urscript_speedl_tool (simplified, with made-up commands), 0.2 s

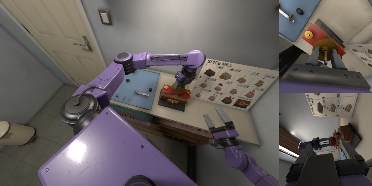R 395 486 174, -14 0 99, 0 100 0, 94. L 260 493 362, 0 100 0, 97 0 23, 40. Base. Head 40 58. Camera 665, 0 85 53, 100 0 0

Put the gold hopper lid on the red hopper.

right: speedl(in_tool([0.000, 0.000, 0.000, 0.00, 0.00, 0.00]), a=5)
right: rq_move(0)
left: speedl(in_tool([0.000, 0.000, 0.000, 0.00, 0.00, 0.00]), a=5)
left: rq_move(130)
set_base([0.000, 0.000, 0.00])
set_head([0.00, 0.00])
